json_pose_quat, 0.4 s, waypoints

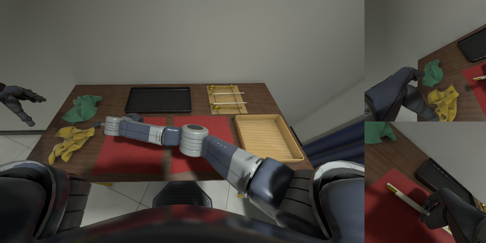R 450 274 19, 0 0 -100, 100 1 0, 9, tips 15 38 123, 21 61 125, 4 62 125, -13 61 122, -27 59 109. L 381 550 263, 0 0 -100, -96 -30 0, 96, tips 15 12 123, 21 -106 124, 4 -106 125, -13 -107 122, -28 -104 102. Base. Head 0 57. Camera 102 4 624, 54 0 -84, 0 -100 0
{"right": {"position": [0.450, 0.274, 0.019], "rotation": [0.002, -0.703, -0.711, 0.002], "gripper": 0.009, "thumb": [0.015, 0.038, 0.123], "index": [0.021, 0.061, 0.125], "middle": [0.004, 0.062, 0.125], "ring": [-0.013, 0.061, 0.122], "little": [-0.027, 0.059, 0.109]}, "left": {"position": [0.381, 0.550, 0.263], "rotation": [0.002, 0.805, -0.593, -0.001], "gripper": 0.096, "thumb": [0.015, 0.012, 0.123], "index": [0.021, -0.106, 0.124], "middle": [0.004, -0.106, 0.125], "ring": [-0.013, -0.107, 0.122], "little": [-0.028, -0.104, 0.102]}, "base": [0.000, 0.000, 0.000], "head": [0.002, 0.999]}

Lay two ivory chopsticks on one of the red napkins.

{"right": {"position": [0.450, 0.275, 0.013], "gripper": 0.000, "thumb": [0.016, 0.050, 0.119], "index": [0.021, 0.053, 0.123], "middle": [0.004, 0.059, 0.123], "ring": [-0.012, 0.060, 0.122]}}
